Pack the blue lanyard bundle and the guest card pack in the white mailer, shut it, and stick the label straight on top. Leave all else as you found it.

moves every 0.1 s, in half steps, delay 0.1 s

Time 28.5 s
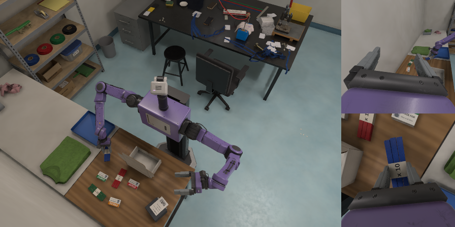C557 R360926432507593464401503490045e359839526 L495789327400509501504538592094e587834383

R584490555500454493500
R593492535501454494500e511480513
R599492518500454496500e499492497
R609494494499456497500
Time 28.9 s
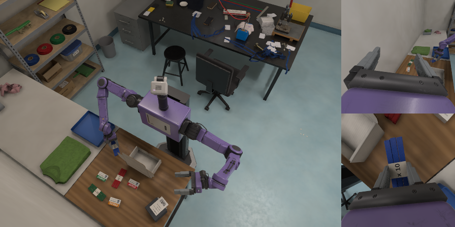C557 R376924441520592468408506461045e363834532 L495789327400509501504538592094e587834383

R615494472496456500500
R617496449496458500500
R615498437495462501500
R612498430495464501500
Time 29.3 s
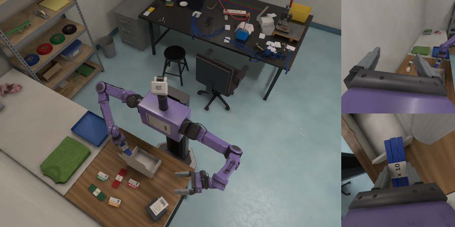C557 R397924435529592473422506437045e359839526 L495789327400509501504538592094e587834383

R612498427493466503500
R609500428493466503500e491590383
R605508430493468503500e502584380
R592534441495474501500e516578393
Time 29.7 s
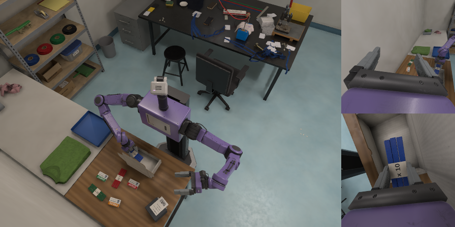C557 R417924422533592477438502421045e355856507 L495789327400509501504538592094e587834383

R574562451497480501500e522568413
R550584467e527560444
R532592482e527552467
R516584493
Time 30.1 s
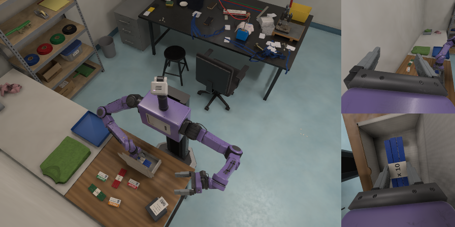C557 R430935413535591479448501415045e358869489 L495789327400509501504538592094e587834383

R505564499
R500536500
R497516501499500502516
R499504502
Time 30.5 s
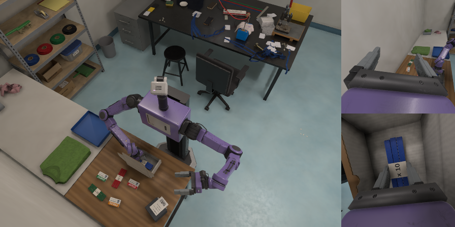C557 R432946412535591479447500415046e361875487 L495789327400509501504538592094e586834383

R499502502500500500500
R500500500
hold
hold
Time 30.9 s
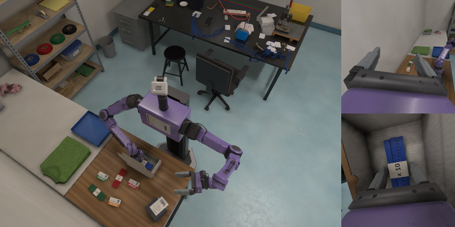C557 R432946412535591479448500415061e362875487 L495789327400509501504538592094e587834383

R499476502
R495448504
R484418511
R470404519e474450536
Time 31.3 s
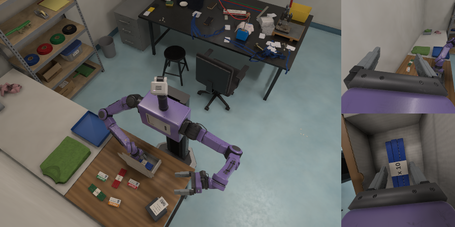C557 R431940413535591479447500415061e360873488 L495789327400509501504538592094e587834383

R446416540497500498500e474438571
R425438558496498495500e477426603
R410464572494498494500e487414623
R403478579494498491505e502406628
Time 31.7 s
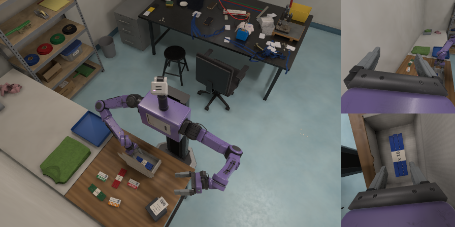C557 R421926420536590477448499415061e356862499 L495789327400509501504538592094e587835383

R400490577492500493500
R395496570492500493500
R388506547491500495500
R383516520489498498504
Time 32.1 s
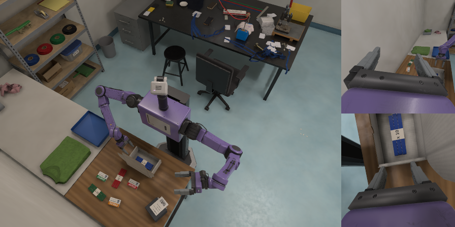C557 R402924434540587473448497415066e357845521 L495789327400509501504538592094e586835383

R386530480488498500500
R396540449487500502500
R408546424488500504500
R417546410489500507503
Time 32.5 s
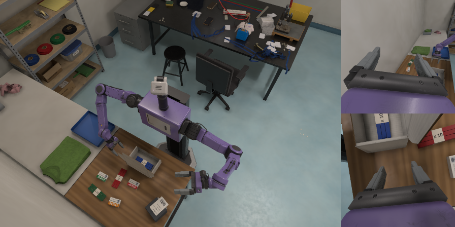C557 R381930430541585466448491415070e358842524 L495789327400509501504538592094e587835383

R422538404e484564425
R422528401496498502500
R421512403499498497500
R416496403503496495505
